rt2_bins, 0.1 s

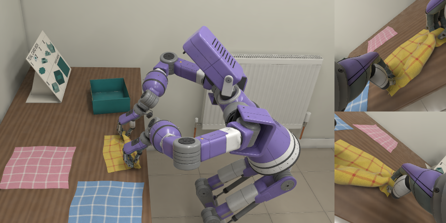R 555 -115 21, 1 0 -100, 100 0 1, 0, tips 18 49 119, 21 63 125, 4 58 125, -12 56 122. L 531 79 20, 1 -1 -100, -100 0 -1, 0, tips 16 -34 124, 21 -48 125, 5 -46 125, -13 -47 122. Base. Camera 551 1277 1051, -11 -84 -54, -99 10 6

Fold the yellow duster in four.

0 128 128 130 128 128 128 255 128 128 128 128 128 128 128 128 128 128 128 128 128 128 130 128 128 128 255 128 128 128 128 128 128 128 128 128 128 128 128 128 128 128
